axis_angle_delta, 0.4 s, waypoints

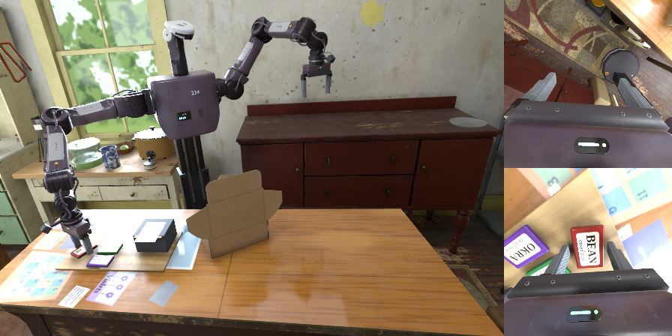R 386 -547 23, 0 1 -100, -82 -58 0, 66. L 366 489 454, 0 0 -100, 0 -100 0, 110. Base. Camera 1502 -284 743, -84 33 -42, 40 92 -7

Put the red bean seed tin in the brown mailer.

right position: 0.0 0.0 0.0; gripper: 2.6
left position: 0.1 0.0 0.0; rotation: 0.05 0.98 0.19 0.1
base: 0.0 0.0 0.0
